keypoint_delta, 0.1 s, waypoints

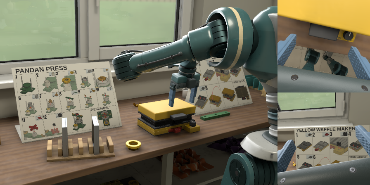R 581 170 1501, -64 7 77, 76 -13 64, 110. L 189 413 1280, -7 99 13, 85 -1 52, 96. Base. Camera 563, 1 29 96, 100 -3 0

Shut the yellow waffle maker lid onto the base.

R500500500 L500495500499499501499499501 B500500500
